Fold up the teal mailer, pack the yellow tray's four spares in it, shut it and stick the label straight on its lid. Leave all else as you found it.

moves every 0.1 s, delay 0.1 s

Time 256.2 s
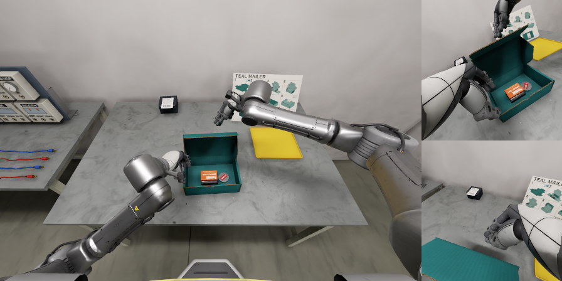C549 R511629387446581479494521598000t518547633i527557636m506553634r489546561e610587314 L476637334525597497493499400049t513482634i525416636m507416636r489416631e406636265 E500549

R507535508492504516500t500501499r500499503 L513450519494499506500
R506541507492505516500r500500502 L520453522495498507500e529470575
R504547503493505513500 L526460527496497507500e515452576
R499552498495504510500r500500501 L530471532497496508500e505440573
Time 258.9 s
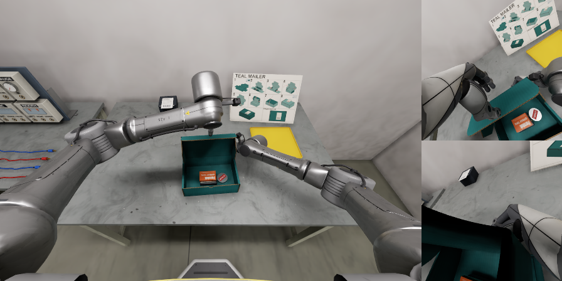C549 R506678381419552472493538592000t518547633i527556636m507555634r489545565e597613302 L501618370501599484507484402049t513482634i525416636m507416636r489416631e420589324 E500549

L500520491
L501515484
R499499498 L501513481
Ri499498499 L501513481t500501500
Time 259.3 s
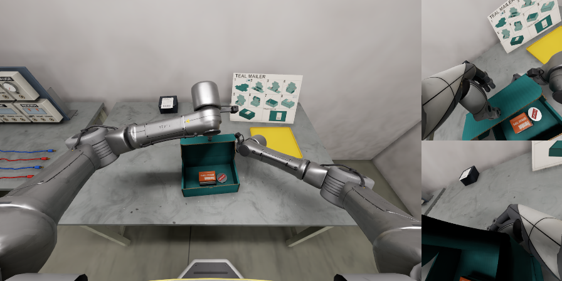C549 R506677382419552473493537592000t518547633i527556636m507555634r489545565e597613302 L501626366501599485507484401048t513481634i525416636m507416636r489416631e420595321 E500549

L501515482t500502500
L500516484
L500517486e497509494
L500519486e497509494
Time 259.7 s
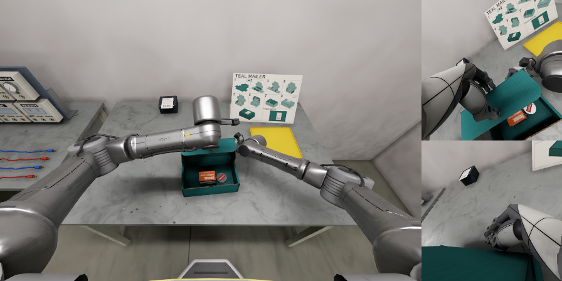C549 R506678382419552472493538592000t518547633i526557636m507555634r489545565e597613303 L502632360501599485507485401051t513484634i525416636m507416635r489416631e419599318 E500549

L500519488i500501500e498510493
L500521490t500497500e499511492
L500522492501500500500e498511492
L499522493503500500500t501494499i500503499m500501499r500502500e498511492
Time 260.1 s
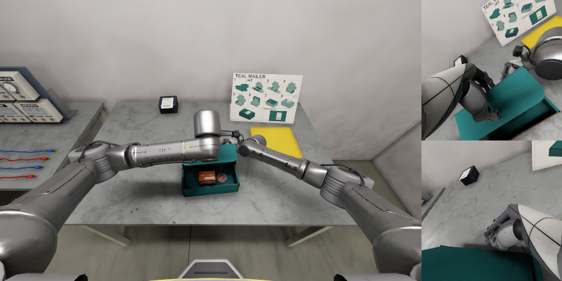C549 R506678382419552472493538592000t518547633i526557636m507555634r489545565e597613303 L502640356501599485507485401054t513486634i525415636m507416635r489416631e418604315 E500549

L499518495509500501500t501489499i499505499m500503499r500505500e497510491
L499515495514500501500t501489499r500505500e497510491
L500514489517500501500t501490499
L500516484518500501500t500492499i500502500
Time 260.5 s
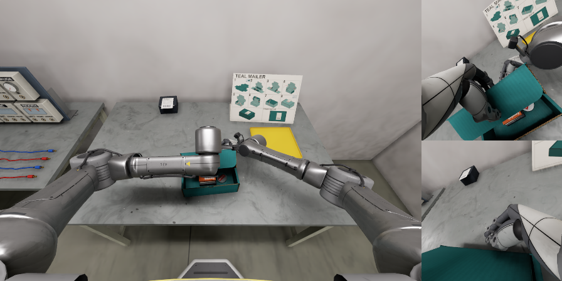C549 R506678382419552472493538592000t518547633i526557636m507555634r489545565e597613303 L502646354500600500508500400049t513484634i524418635m507418634r489420631e417608311 E500549

L500517482518500502500t500493499
L500519482518500502500t500494499r500501500
L500520484518500501500t499495500e502514487
L500520486517500501500t499497500i500501500m500500501e503512489
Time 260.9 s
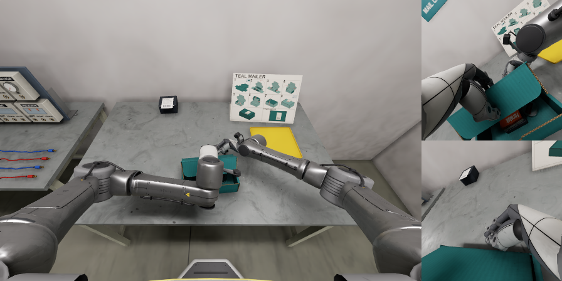C549 R506677382419552472493538592000t518547633i526557636m507555634r489545565e597613303 L502653348498596527507527404048t513482634i525418635m507418634r489421631e417615306 E500549

L500521487517500501500t499498500i500500501m500499501e505513488
L500522488518500502500t499498500e507514488
L500522490518500502500t499498500i500499500e508514488
L500521491516500501500t499498500r500501500e509512489
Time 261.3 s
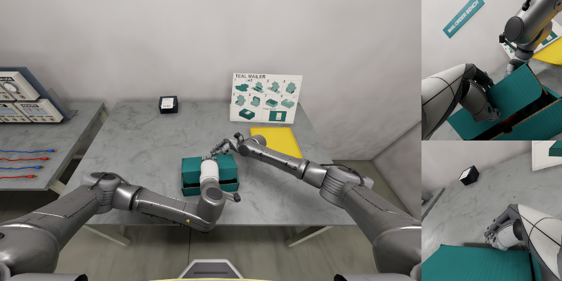C549 R506678382419552472493538592000t518547633i526557636m507555634r489545565e597613303 L503661344496586551506551414051t513484634i525417636m507417635r489420632e420621300 E500549

L499513495511500500500t499498500
L499505498t499497500i500501500
Lt500492499i500503500m500502499
Lt500491499i500504500
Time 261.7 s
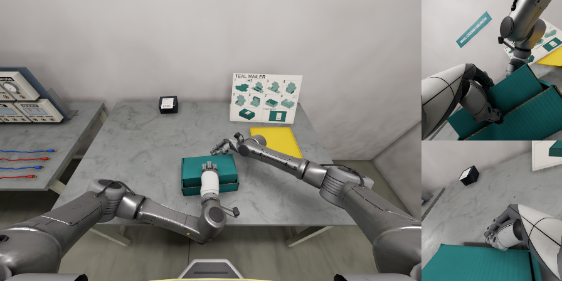C549 R506678382419552472493538592000t518547633i526557636m507555634r489545565e597613303 L503665342496579561506561421052t513485634i525417635m507417636r489420632e422623298 E500549

L499499500499500500500t500491499
L500498497492499500500t499493500
L501496495485497499500t499494500i500502500m500501500
L501496493482498498500t499497500i500502500e498499501
